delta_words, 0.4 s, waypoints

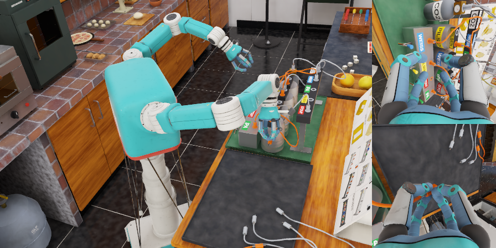R 223 938 1130, -4 88 -47, -97 -15 -20, 5, tips 0 -13 122, 3 0 117, 0 6 118, -15 0 123. L 208 900 1662, 68 69 -25, 72 -55 43, 36, tips 0 25 123, 25 0 123, 0 -25 123, -25 0 123. Base. Camera 1138, -7 59 80, 99 11 0

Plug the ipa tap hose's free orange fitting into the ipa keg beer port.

R right 51 up 56 away 74 tipaway 8 cw 12 tipright 21 close 5t500525482i477500479m500473478r536500470 L right 0 tipnear 1 open 1t500500500i500500500m500500500r499500500 B500500500
